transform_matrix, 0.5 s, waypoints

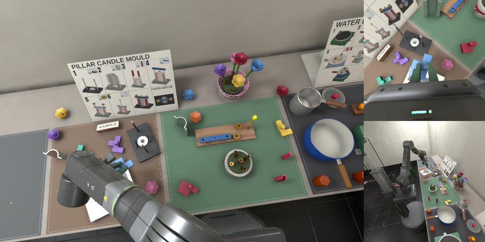R 445 406 978, 36 -30 -88, -69 -72 -3, 17. Base. Camera 276 182 1775, 36 -1 -93, -14 -99 -4
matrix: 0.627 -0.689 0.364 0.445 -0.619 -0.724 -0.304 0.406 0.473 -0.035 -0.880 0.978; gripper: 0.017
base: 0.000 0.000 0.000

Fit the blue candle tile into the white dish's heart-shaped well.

matrix: 0.594 -0.754 0.281 0.447 -0.682 -0.657 -0.320 0.474 0.425 -0.002 -0.905 0.899; gripper: 0.000
